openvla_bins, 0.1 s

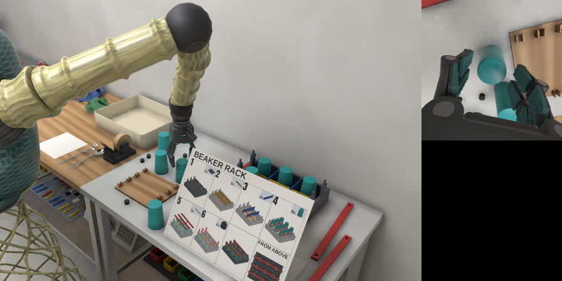R -109 70 1529, -2 87 50, -94 15 -30, 68. Camera 926, 2 -87 -50

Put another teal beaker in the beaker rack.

128 133 130 128 128 129 155
